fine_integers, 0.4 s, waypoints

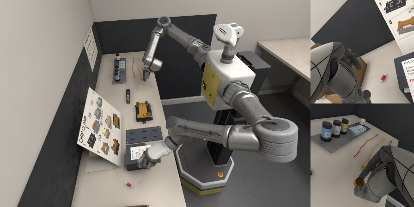R 507 -370 87, 24 -3 -97, 19 -98 7, 9, tips 16 33 134, 17 67 135, 7 49 68, -11 46 60. L 565 419 143, 32 11 -94, -89 -32 -34, 34, tips 14 -16 125, 16 -86 127, 7 -47 80, -11 -43 71. Base. Camera 571 818 891, -9 -73 -67, -99 14 -2
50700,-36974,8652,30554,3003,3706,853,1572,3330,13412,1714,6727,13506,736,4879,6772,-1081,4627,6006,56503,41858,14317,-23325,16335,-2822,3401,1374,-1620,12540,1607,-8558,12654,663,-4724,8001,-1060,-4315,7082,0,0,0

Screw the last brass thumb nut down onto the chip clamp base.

53239,-25585,9357,27170,12055,4030,0,1772,5028,12903,1943,5149,12951,733,4883,6759,-1078,4605,5983,56500,41914,14273,-23336,16345,-2845,3410,1338,-1547,12547,1632,-8529,12605,665,-4724,8011,-1062,-4325,7041,1,8,2
